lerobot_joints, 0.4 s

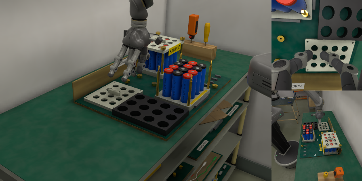R joints -42 49 -25 91 16 55 -126, 601 263 127, -3 5 -100, -42 91 5, 16, tips 0 -21 175, 30 121 160, 0 18 177, -30 124 157. Torso joints 838. Base. Camera -393 843 623, 77 -45 -45, -50 -87 2
{"j1.pos": -42.4, "j2.pos": 49.1, "j3.pos": -25.3, "j4.pos": 91.0, "j5.pos": 15.9, "j6.pos": 55.3, "j7.pos": -126.3, "grip.pos": 10, "thumb_x.pos": 0.0, "thumb_y.pos": -21.3, "thumb_z.pos": 175.1, "index_x.pos": 30.3, "index_y.pos": 121.2, "index_z.pos": 160.2, "middle_x.pos": 0.0, "middle_y.pos": 17.8, "middle_z.pos": 177.3, "ring_x.pos": -30.3, "ring_y.pos": 124.4, "ring_z.pos": 157.3, "t1.pos": 838.3, "forward.pos": 0.0, "left.pos": 0.0, "turn_left.pos": 0.0}

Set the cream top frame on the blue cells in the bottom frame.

{"j1.pos": -43.4, "j2.pos": 59.5, "j3.pos": -24.0, "j4.pos": 76.9, "j5.pos": 17.1, "j6.pos": 58.4, "j7.pos": -121.9, "grip.pos": 13, "thumb_x.pos": 0.0, "thumb_y.pos": -23.4, "thumb_z.pos": 176.1, "index_x.pos": 30.3, "index_y.pos": 125.3, "index_z.pos": 156.9, "middle_x.pos": 0.0, "middle_y.pos": 20.7, "middle_z.pos": 178.4, "ring_x.pos": -30.3, "ring_y.pos": 125.1, "ring_z.pos": 156.9, "t1.pos": 837.6, "forward.pos": -0.2, "left.pos": 0.0, "turn_left.pos": 0.0}
